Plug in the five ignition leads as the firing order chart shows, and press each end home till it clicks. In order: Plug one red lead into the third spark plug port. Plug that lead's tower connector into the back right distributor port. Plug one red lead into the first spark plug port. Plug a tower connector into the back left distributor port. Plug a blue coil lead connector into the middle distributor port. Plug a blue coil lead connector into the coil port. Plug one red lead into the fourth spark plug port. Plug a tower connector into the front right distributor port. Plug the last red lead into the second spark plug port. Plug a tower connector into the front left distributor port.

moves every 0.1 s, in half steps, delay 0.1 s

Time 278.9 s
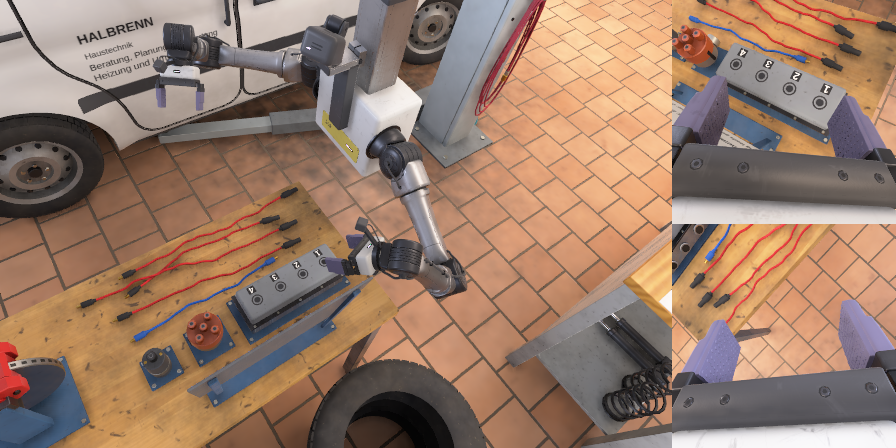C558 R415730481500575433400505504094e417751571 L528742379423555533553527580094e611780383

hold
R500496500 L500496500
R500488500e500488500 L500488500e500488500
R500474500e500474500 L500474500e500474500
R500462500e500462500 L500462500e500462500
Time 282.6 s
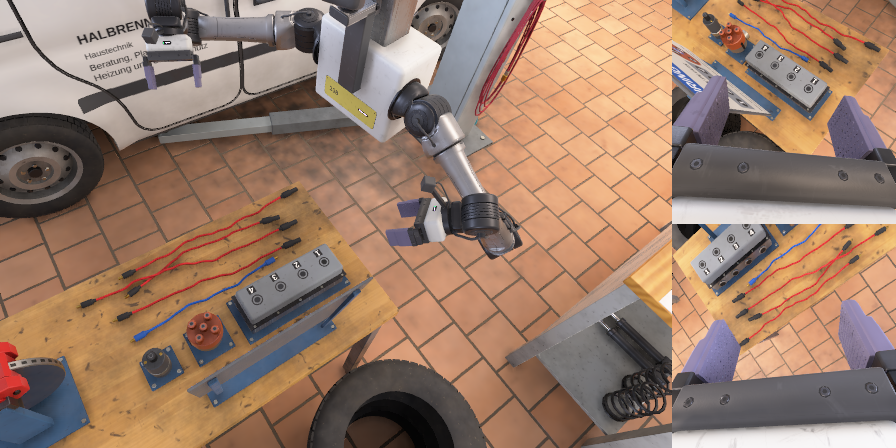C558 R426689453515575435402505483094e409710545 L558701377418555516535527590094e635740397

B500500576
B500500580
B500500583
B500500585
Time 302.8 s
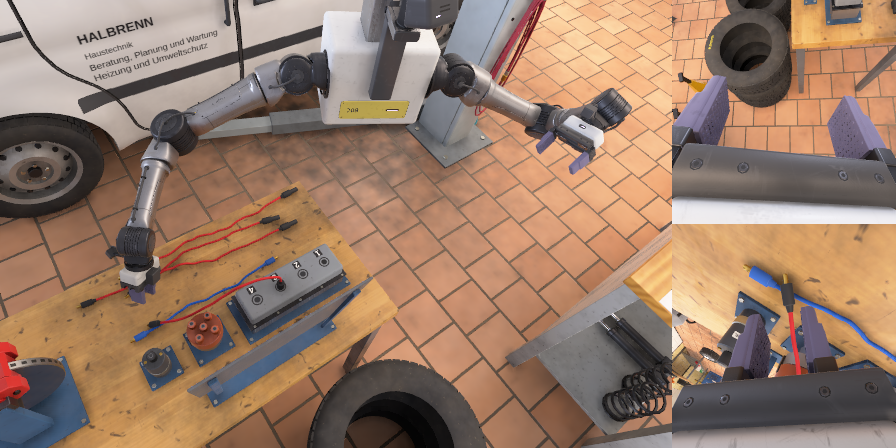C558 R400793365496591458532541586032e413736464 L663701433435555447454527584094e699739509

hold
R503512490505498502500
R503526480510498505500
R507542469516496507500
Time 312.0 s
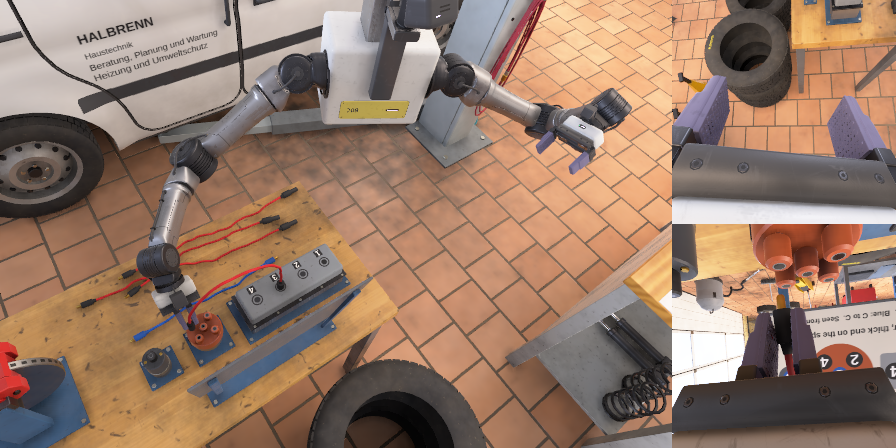C558 R439776340539572442582501557016e427747449 L663701433435555447454527584094e699739508

R512506482499500498500
hold
R500500500
hold
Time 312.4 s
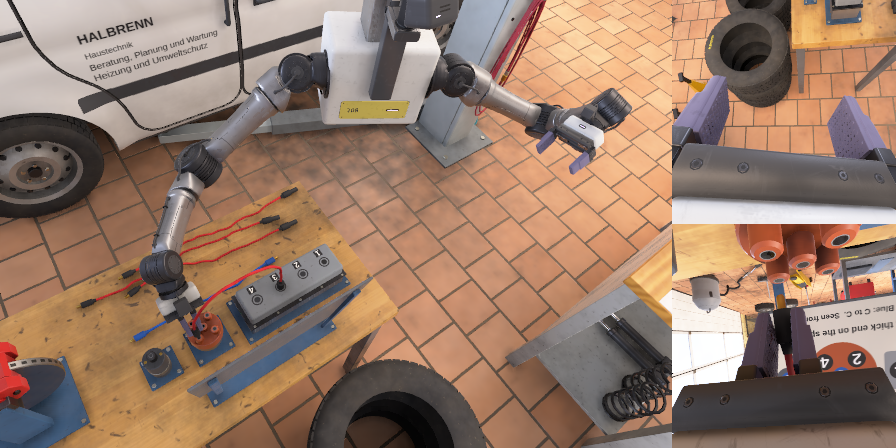C558 R442776337540571442582500557016e431748445 L664701433435555447454527584094e699739508

hold
R500506500503500501500
R500512500504502500500
R500514500
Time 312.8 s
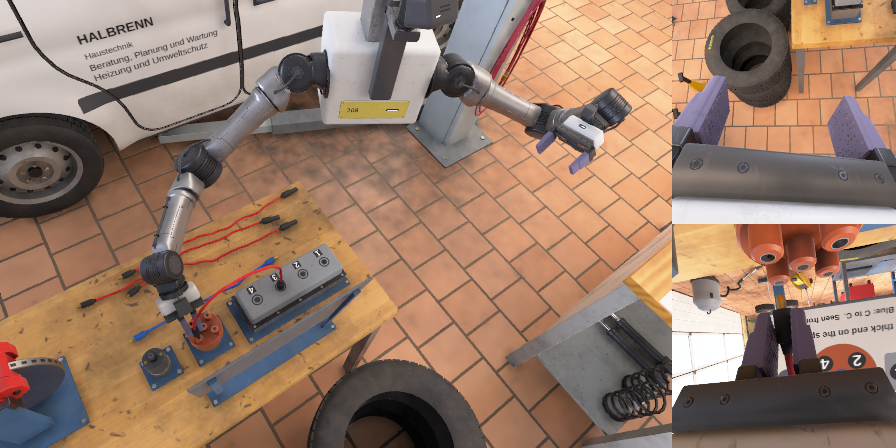C558 R442777337540572443582500557016e431748445 L664701433435555447454527584094e699739508

R500514500
R501514502
R500516500
R500522500
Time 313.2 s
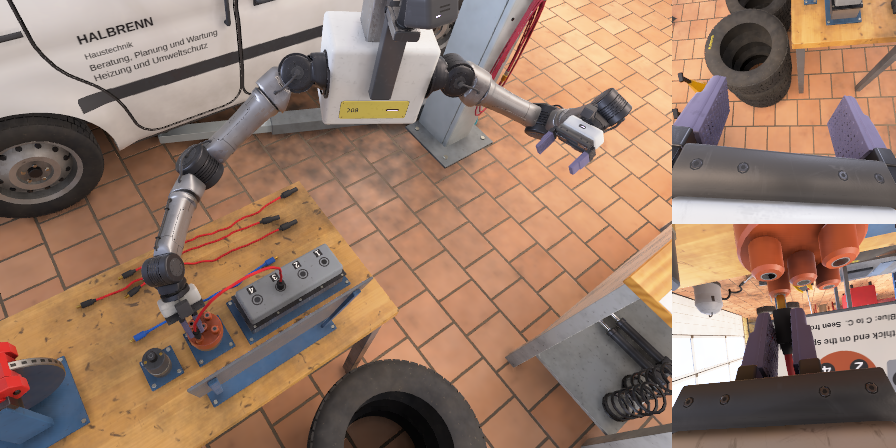C558 R442780338539572443582499557016e431749445 L664701433435555447454527584094e699739508

R500528500
R500528500
R500526500
R501524502
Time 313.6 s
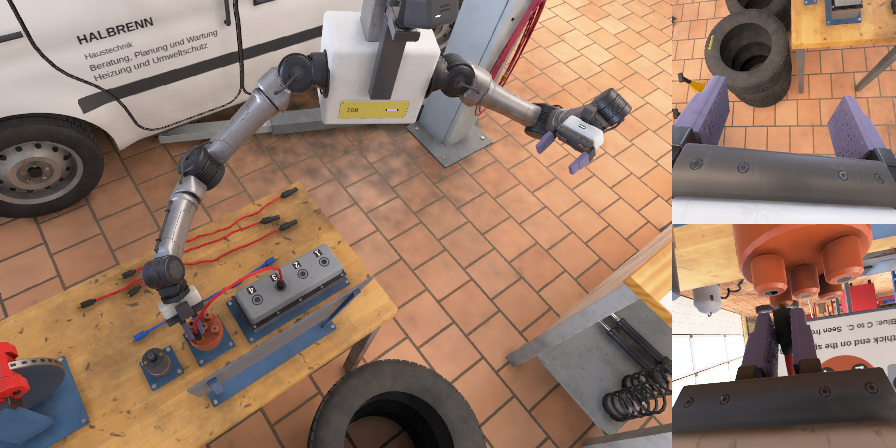C558 R442783337541571443582499557016e432750445 L663701433435555447454527584094e699739508

hold
R501510502503500503500
R501504502
hold
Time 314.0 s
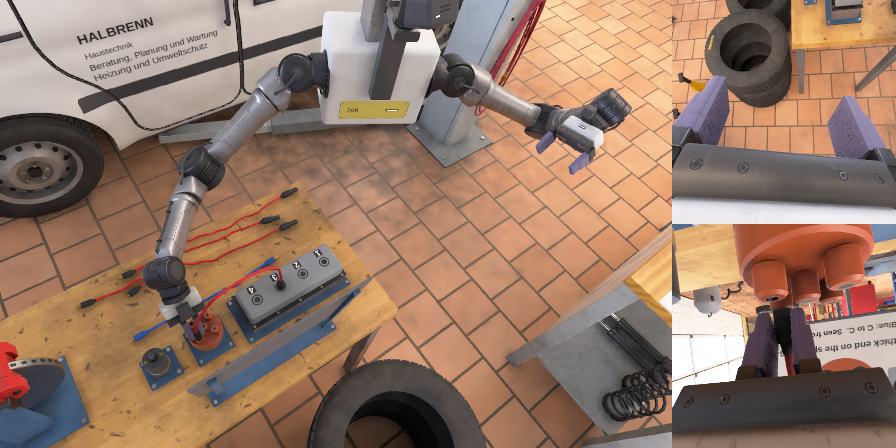C558 R442783337540572443582499557016e433750445 L663701433435555447454527584094e699740508

hold
R499504503500500500510
R499504503500500500507
hold
hold
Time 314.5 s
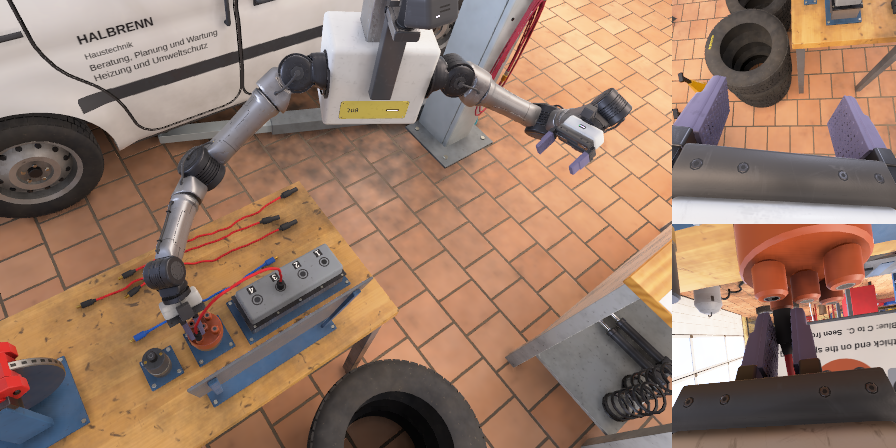C558 R442783337540572443582500557016e433750445 L664701433435555447454527584094e699739508

hold
hold
hold
R500500500
R499498503
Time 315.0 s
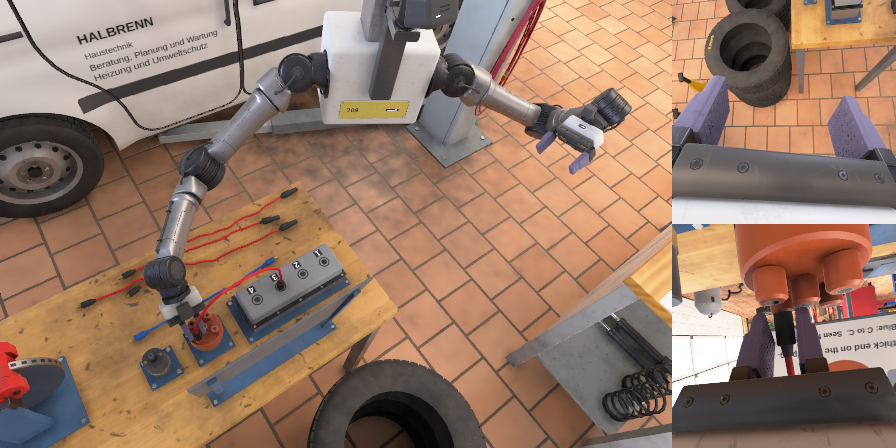C558 R442784338540572443582500557023e432750445 L663701433435555447454527584094e699739508

R489492517
R479488534502500499500
R478488549510506498500e458486542
R489494556518512497500e457482545
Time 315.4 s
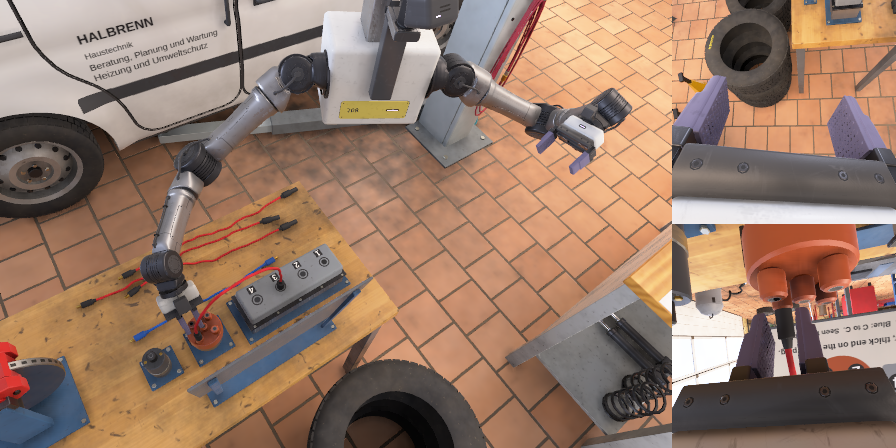C558 R439782342539573444583499556023e429750448 L664701433435555447454527584094e699739508

R502500561526516494500
R512506564531520492500
R518508564534522493500
R522510562534522493500
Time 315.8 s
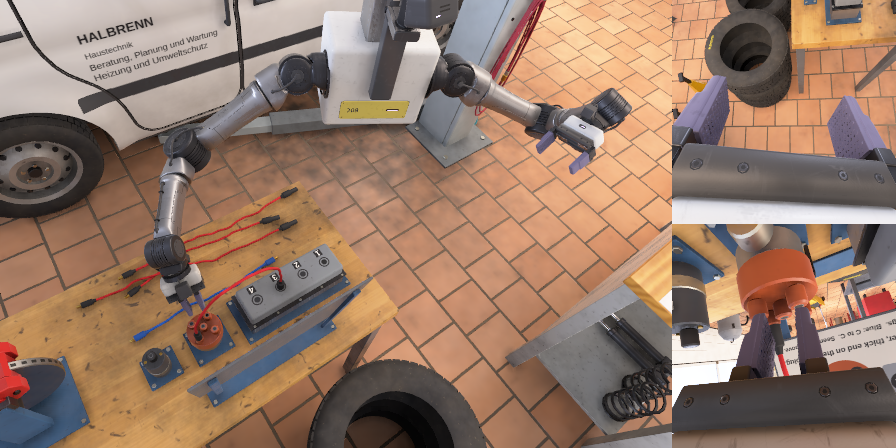C558 R440782355536581454589486543023e421746457 L664701433435555447454527584094e699739508

R526510563534522493500
R528510562533522491500
R528512560533522491500
R529512559536520493500
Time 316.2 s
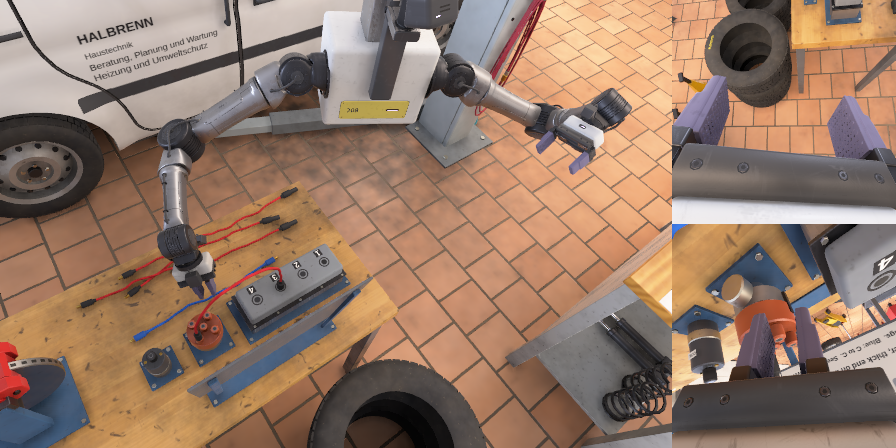C558 R445784368533589468593473524023e417744463 L664701433435555447454527584094e699739508

R529512559536520493500
R531512559534522493500
R532512560534522493500
R532510560533522491500
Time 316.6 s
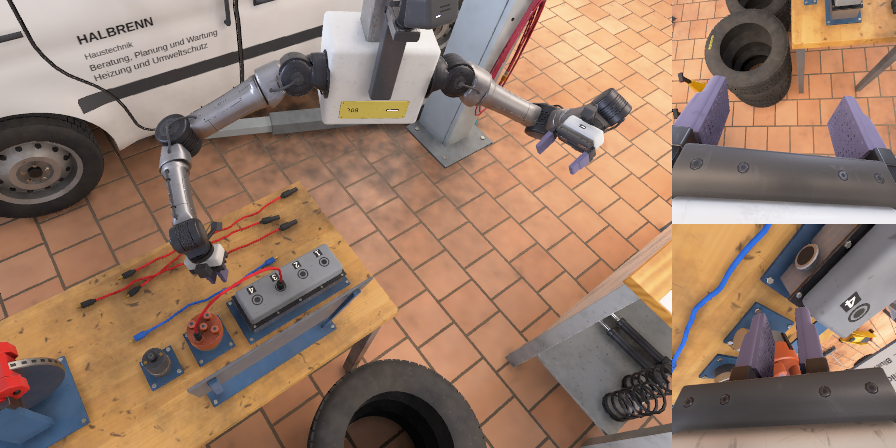C558 R451787381534593486594466501023e415742466 L664701433435555447454527584094e699739508

R531510559533522491500
R531510559534522493500
R531510559534520493500
R533510558533520491500
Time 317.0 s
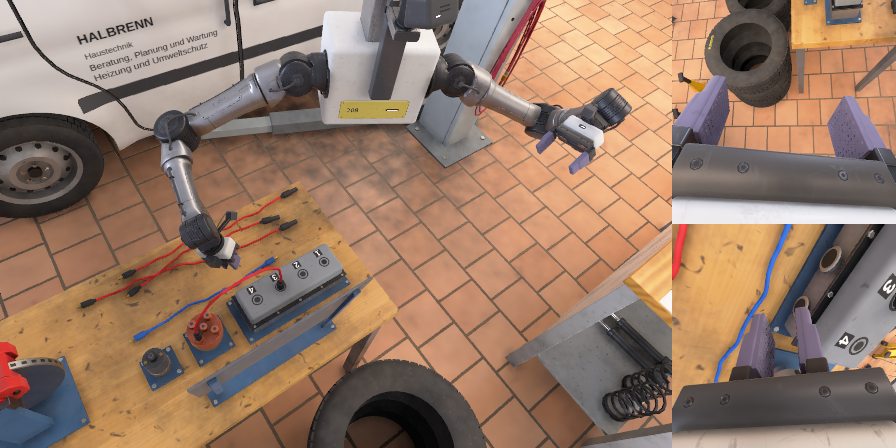C558 R458789393538593502590464477023e413742469 L664701433435555447454527584094e699739508

R533510558533522491500
R532510560534522493500
R531508559534522493500
R533508558534522493500
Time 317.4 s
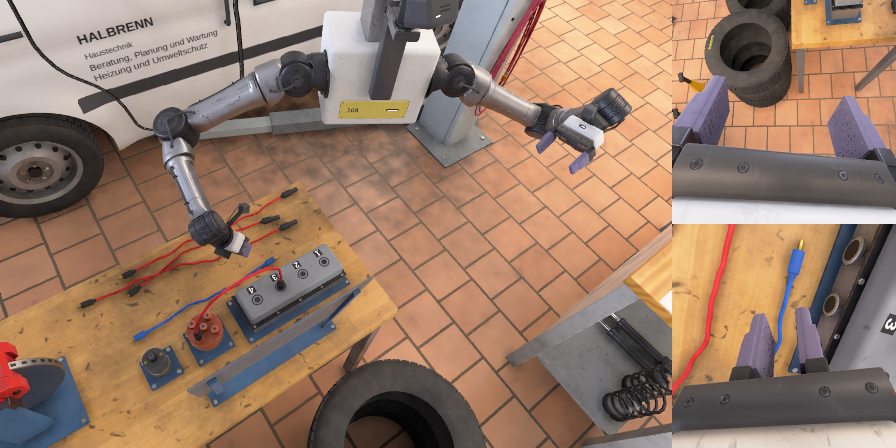C558 R465791406544588518583468455023e412741471 L664701433435555447454527584094e699739508

R533508558534522493500
R533508558533522491500
R533508558533522491500
R533508558534522493500
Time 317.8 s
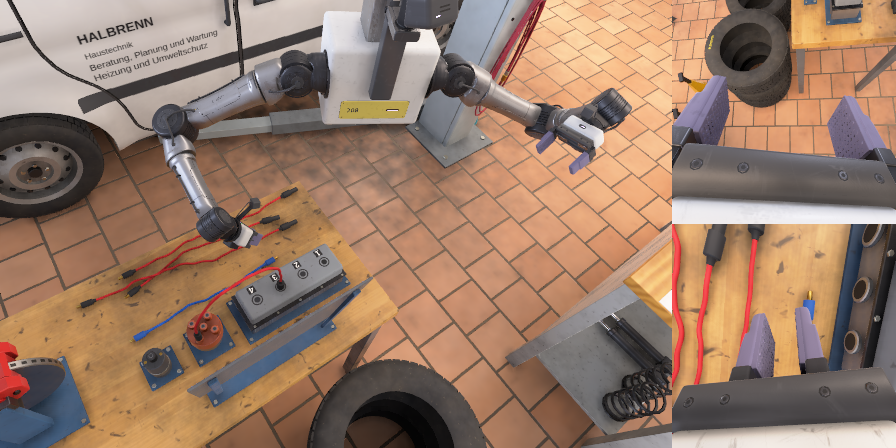C558 R472793418552580530573477435023e411741475 L664701433435555447454527584094e699739508

R532508556534522493500
R532508554533522491500
R528506549529518493500
R525504542524516495500
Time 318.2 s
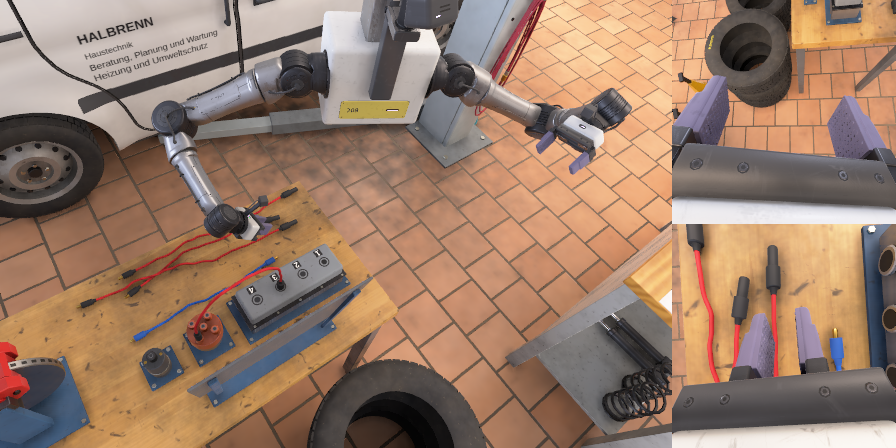C558 R478794429562568539560491421023e410741478 L664701433435555447454527584094e699739508

R519504531518512495500
R513502523514508497500
R507502512508504499500
hold
